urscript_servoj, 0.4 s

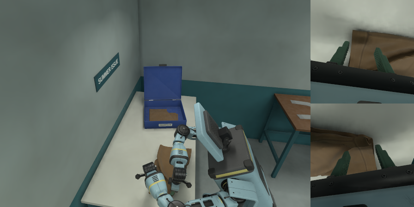R joints 133 -11 -100 88 -86 88 -83, 416 117 69, 16 -14 -98, -1 99 -14, 60. L joints 123 30 -91 88 -82 85 58, 553 119 69, -6 -14 -99, 0 -99 14, 60. Torso joints 337. Base. Camera 394 940 1292, 14 -82 -55, -98 -17 1
servoj([2.3280, -0.1990, -1.7477, 1.5370, -1.5064, 1.5276, -1.4464]) # right
rq_move(115) # right
servoj([2.1480, 0.5236, -1.5873, 1.5395, -1.4241, 1.4850, 1.0058]) # left
rq_move(115) # left
set_torso([0.337])
set_base([0.000, 0.000, 0.0000])

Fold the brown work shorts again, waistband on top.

servoj([2.2862, -0.2127, -1.7861, 1.5226, -1.5423, 1.4949, -1.4406]) # right
servoj([2.1073, 0.5221, -1.6034, 1.5356, -1.4578, 1.4476, 0.9991]) # left
set_base([0.000, 0.000, 0.0001])
